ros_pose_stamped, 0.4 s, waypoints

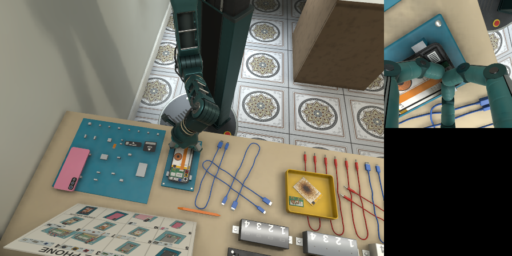R 307 270 28, -11 -10 -99, -93 35 7, 4, tips 0 -14 137, 1 0 131, -14 8 137. Base. Camera 546 582 860, -31 -37 -88, -75 67 -1
pose: {position: {x: 0.3070, y: 0.2697, z: 0.0278}, orientation: {x: 0.569, y: -0.819, z: 0.008, w: 0.075}}
gripper: {position: 0.0039}
thumb: {thumb_x: 0.0000, thumb_y: -0.0140, thumb_z: 0.1366}
index: {index_x: 0.0007, index_y: 0.0004, index_z: 0.1314}
middle: {middle_x: -0.0139, middle_y: 0.0080, middle_z: 0.1367}
base: {forward: 0.0000, left: 0.0000, turn_left: 0.000}

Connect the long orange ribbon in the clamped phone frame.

pose: {position: {x: 0.3069, y: 0.2697, z: 0.0267}, orientation: {x: 0.569, y: -0.819, z: 0.008, w: 0.076}}
gripper: {position: 0.0079}
thumb: {thumb_x: 0.0000, thumb_y: -0.0164, thumb_z: 0.1369}
index: {index_x: 0.0028, index_y: 0.0015, index_z: 0.1318}
middle: {middle_x: -0.0158, middle_y: 0.0090, middle_z: 0.1376}
